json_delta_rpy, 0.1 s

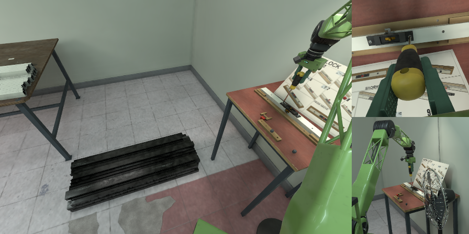R 971 -23 1042, 0 0 -100, 62 79 0, 31. Camera 13 231 1519, 63 31 -71, 44 -90 0

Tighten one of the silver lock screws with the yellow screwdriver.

{"arm": {"position": {"x": -1.4, "y": -0.7, "z": 0.0}, "rotation": {"roll": 0.0, "pitch": 0.0, "yaw": -8.6}, "grip": 0.00}}
